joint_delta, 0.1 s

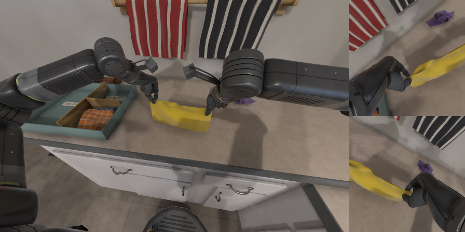R joints 109 33 -85 120 72 -94 101, 429 -65 140, 3 13 -99, 98 -21 0, 0, tips 15 40 123, 17 54 124, 6 45 63, -10 43 56, -22 42 51. L joints 101 52 -79 113 78 -76 54, 475 152 140, -4 -14 -99, -98 21 1, 0, tips 16 -40 123, 16 -55 124, 7 -45 63, -10 -43 56, -22 -42 51. Torso joints 302. Base. Head 8 42. Camera 92 12 431, 71 10 -69, 14 -99 0

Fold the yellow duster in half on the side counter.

R513456501514521437612500t501516494i503485493m500500500r500500500l501499500 L486502512468538531392500t501483493i503515493m500500500r500500500l500500500 B500500500
